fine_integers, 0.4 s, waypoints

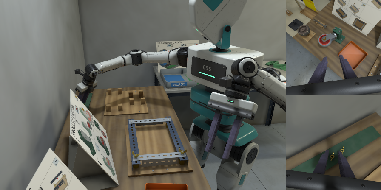R 539 -631 59, 16 -43 -89, -93 -36 1, 32. L 504 364 270, 48 13 -87, 26 -97 0, 43. Base. Camera 1032 738 728, -52 -75 -41, -82 58 -2
53918,-63060,5925,23203,-15830,5612,3246,50430,36403,27018,-29451,-3853,-7920,4257,0,0,0

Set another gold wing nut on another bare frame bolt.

53979,-62999,2703,23194,-15777,5735,3187,50426,36405,27016,-29456,-3853,-7922,4257,-11,0,4
